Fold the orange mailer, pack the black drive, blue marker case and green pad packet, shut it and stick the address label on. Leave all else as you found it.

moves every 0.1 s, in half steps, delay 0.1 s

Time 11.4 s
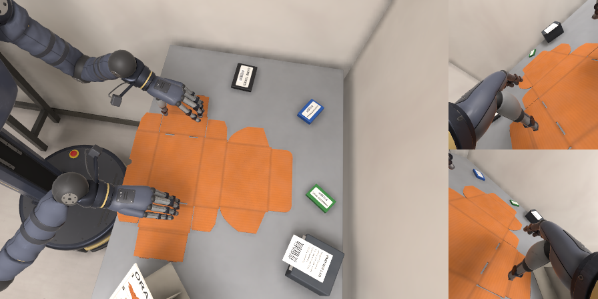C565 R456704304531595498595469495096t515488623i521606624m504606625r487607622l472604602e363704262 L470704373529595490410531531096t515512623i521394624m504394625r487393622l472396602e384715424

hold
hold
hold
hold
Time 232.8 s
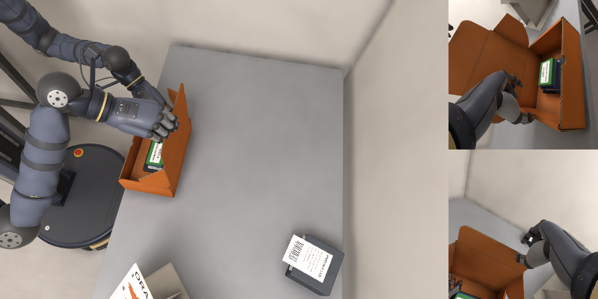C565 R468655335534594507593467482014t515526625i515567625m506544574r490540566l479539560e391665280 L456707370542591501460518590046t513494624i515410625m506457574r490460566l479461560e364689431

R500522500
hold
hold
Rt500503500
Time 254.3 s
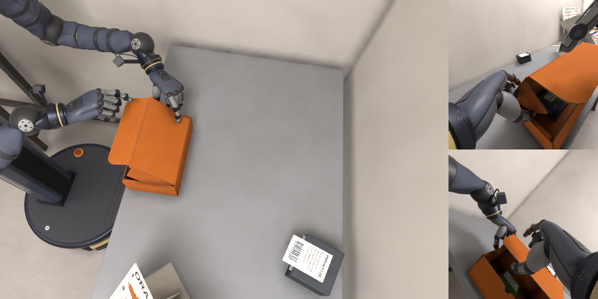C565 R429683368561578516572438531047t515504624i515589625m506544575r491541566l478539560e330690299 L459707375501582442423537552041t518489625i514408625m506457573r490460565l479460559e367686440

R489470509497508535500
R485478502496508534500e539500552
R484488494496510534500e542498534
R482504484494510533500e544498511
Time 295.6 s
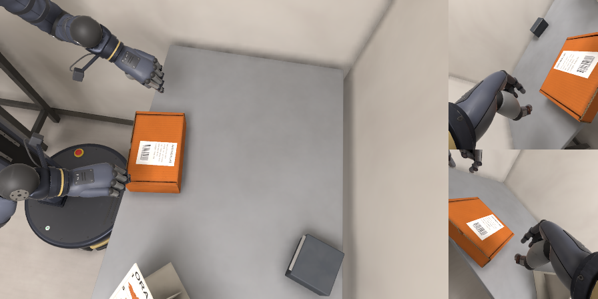C565 R435687314525597506593474524017t515524624i515569626m506543574r490540566l479539559e340679261 L452684385528595514415518550017t515476624i515431626m506456574r490460566l478461560e374683443

L441558481484490485500
L423564475479488481500
L420558472478488480500
L421560471478488480500
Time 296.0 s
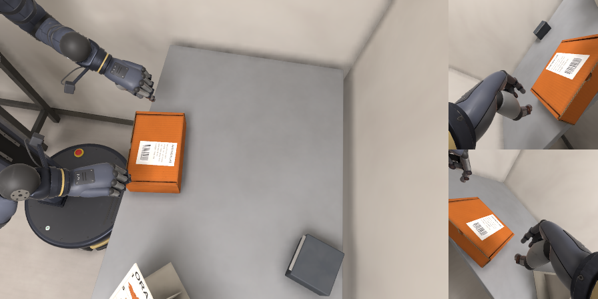C565 R435687314525597506593474524017t515524624i515569626m506543574r490540566l479539559e340679261 L440695380537593505415532541017t515476624i515431626m506456574r490460566l478461560e345684443

L424564470479488481500
L430566473481488482500e374462462
L435566476481488482500e407462468
L450564478484490485500e435472467
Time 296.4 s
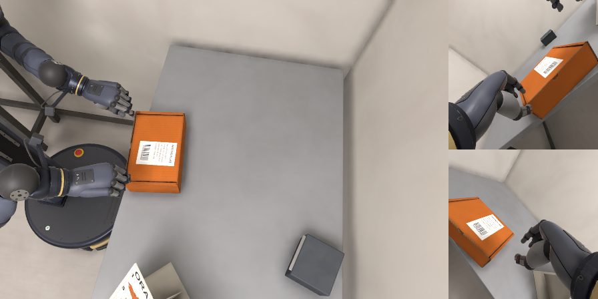C565 R435687314525597506593474524017t515524624i515569626m506543574r490540566l479539559e340679261 L424709374550587495417549527017t515476624i515431626m506456574r490460566l478461560e317677435

L464560480484492488500e466486474
L485546484487492491500e498502490
L507528487491494495500e520514499
L525512491e536520506
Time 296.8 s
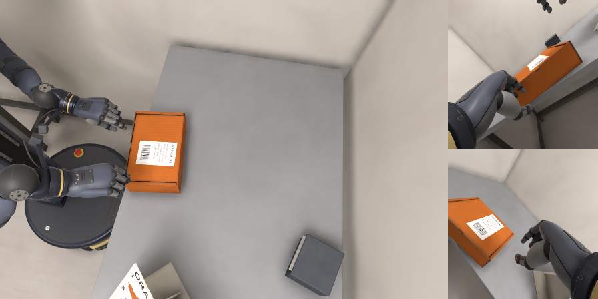C565 R435687314525597506593474524017t515524624i515569626m506543574r490540566l479539559e340679261 L418720369557581490420558516017t515476624i515431626m506456574r490460566l478461560e315676432

L534504493e544522511
L535500494e544520511
L530500495500500500500e537516507
L527500495e533514506
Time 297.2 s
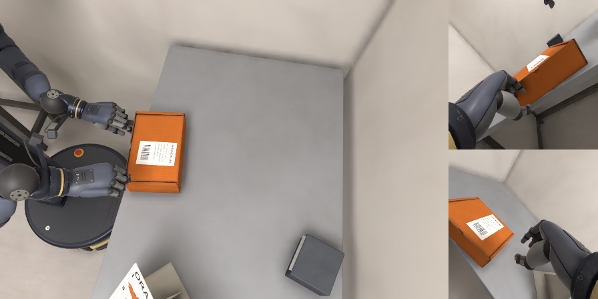C565 R435687314525597506593474524017t515524624i515569626m506543574r490540566l479539559e340679261 L425721368558581490420559515017t515476624i515431626m506456574r490460566l478461560e324680434

L527500495e533514506
L527498495e534512504
L525500496e533510506
L517500497e523508505
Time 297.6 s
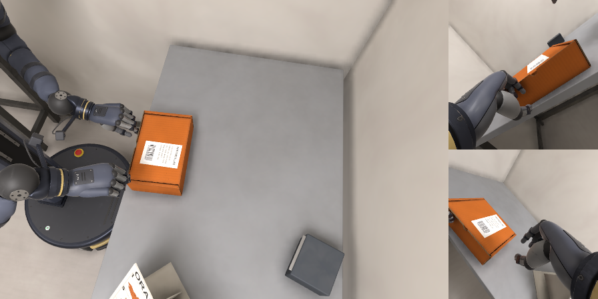C565 R435687314525596506593474524017t515524624i515569626m506543574r490540566l479539559e340679262 L431721367558581490420559515017t515476624i515432625m506456574r490460566l478461560e331683435

L507500498
Li500498500
hold
L500498500
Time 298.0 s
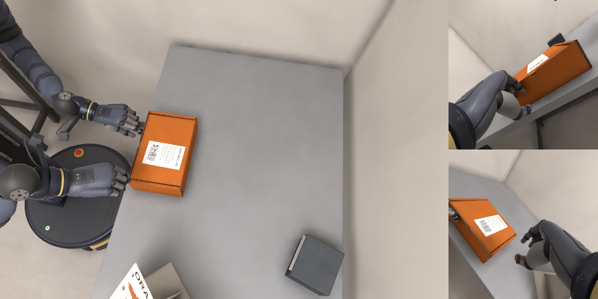C565 R435687314525597506593474524017t515524624i515569626m506543574r490540566l479539559e340679261 L432721366558581490420559515017t515476624i515431625m506456574r490460566l478461560e332684435

L490488502502500504500
L476476505506500508500
L476460505509502511500
L485448502510502512500i500501500
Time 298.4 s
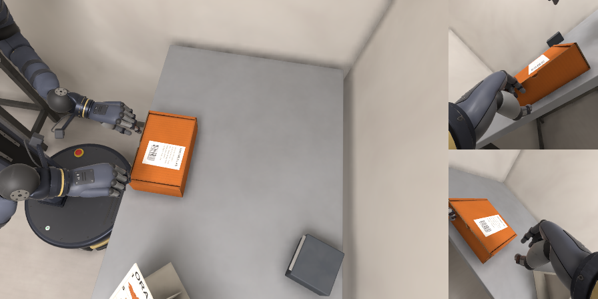C565 R435687314525596506593474524017t515524624i515569626m506543574r490540566l479539559e340679261 L429716367553584492418554517018t515476624i515430625m506456574r490460566l478461560e330682436

L497444506512502514500
L508448512512502514500
L512454522509502514500
L518462533509502514500e543504524
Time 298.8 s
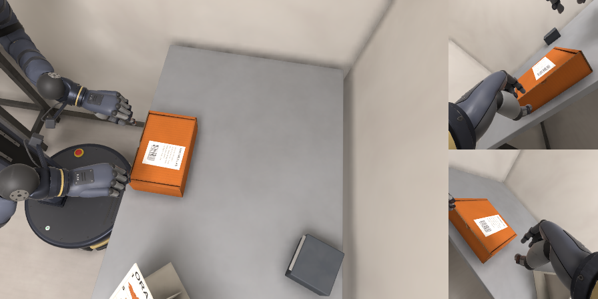C565 R435687314525597506593474524017t515524624i515569626m506543574r490540566l479539559e340679261 L429705370544590498413544522017t515476624i515431625m506456574r490460566l478461560e335683438

L523468546512502514500e552500532
L529472554513502515500e555498535
L532474557512502517500e557496536
L530476555512502517500e557494536
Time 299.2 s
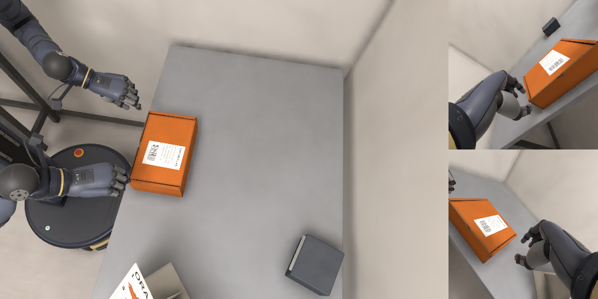C565 R435687314525596506593474524017t515524624i515569626m506543574r490540566l479539559e340678262 L434699382534594506409531527017t515476624i515431625m506457574r490460566l478461560e346683446

L520484537509502511500e538494524
L508494515e514498508
Le501502501
hold
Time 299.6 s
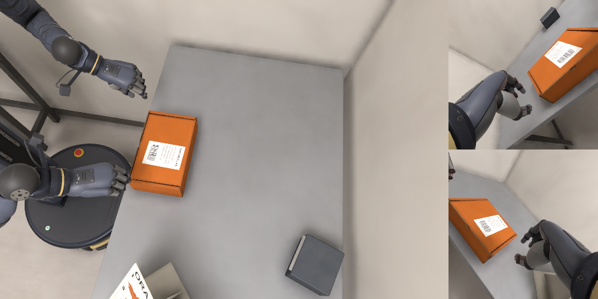C565 R435687314525597506593474524017t515524624i515569626m506543574r490540566l479539559e340679262 L436697387529595509408526529017t515476624i515431625m506456574r490460566l478461560e351682449

Rt500498500i500502500 Lt500503500i500497500
R500494500t500490500i500510500 L511486500501500499500t500511500i500489500
R499488499t500488500i500513500 L523470499501502496500t500512500i500488500
R500484497 L528462499503504494500
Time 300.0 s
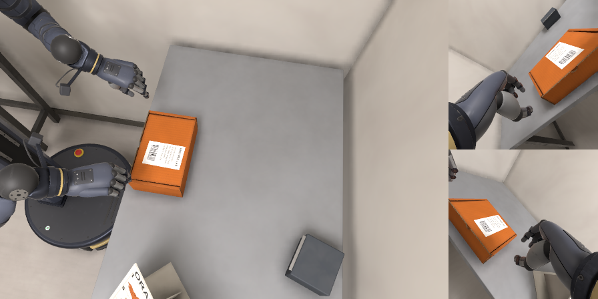C565 R435685314525597506593474524029t515517624i515578626m506543574r490540566l479539559e341678261 L439694387531595509408527530030t515484624i515422626m506456574r490460566l478461560e354683448

R500482497 L530460500504504496500
R500482497 L530460500504504496500
R500482497 L531460499503504494500
R500482497 L530460497501504496500
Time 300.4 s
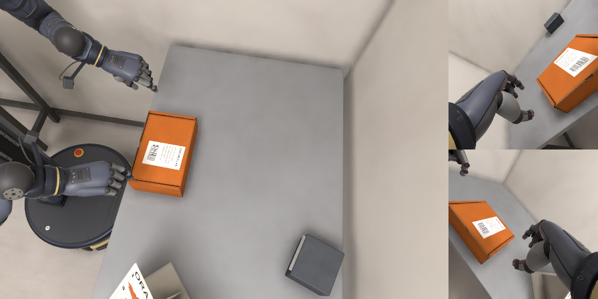C565 R435682313525596506593474524035t515512624i515582626m506543574r490540566l479539559e343678260 L446685387535593511410530533036t515488624i515418625m506456574r490460566l478461560e364683447

R500484497 L528462499501504496500
R500488497 L520474499
L507490501501500499500
L500498500
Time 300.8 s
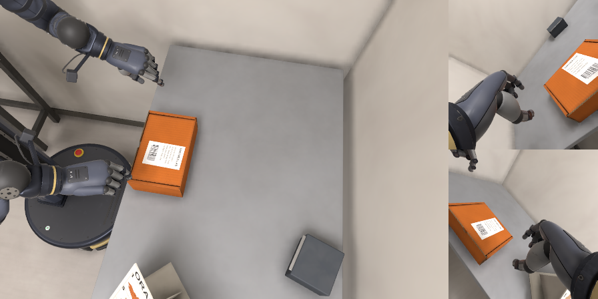C565 R435679312525597506593474524035t515512624i515582626m506543574r490540566l479539559e344677260 L450680387537592511412531535036t515488624i515418625m506456574r490460566l478461560e370683446

R499500501
hold
hold
hold
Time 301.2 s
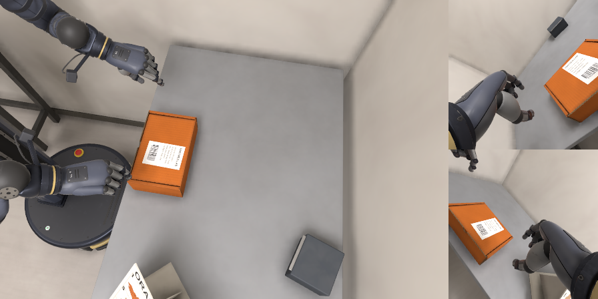C565 R435679313525597506593474524035t515512624i515582626m506543574r490540566l479539559e344677260 L450679387537592511412531535036t515488624i515418625m506456574r490460566l478461560e370683446

hold
hold
hold
hold
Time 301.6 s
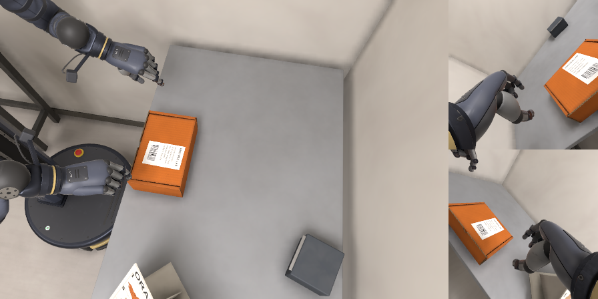C565 R435679313525597506593474524035t515512624i515582626m506543574r490540566l479539559e344677260 L450679387537592511412531535036t515488624i515418625m506456574r490460566l478461560e370683446

hold
hold
hold
hold
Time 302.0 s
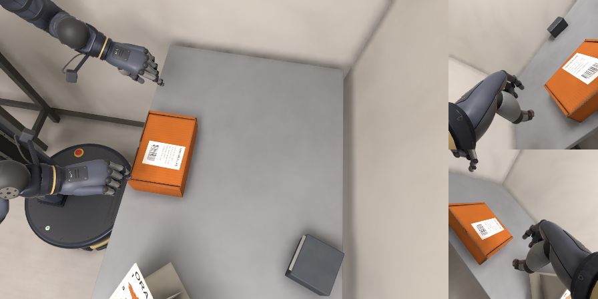C565 R435679313525597506593474524035t515512624i515582626m506543574r490540566l479539559e344677260 L450679387537592511412531535036t515488624i515418625m506456574r490460566l478461560e370683446

done
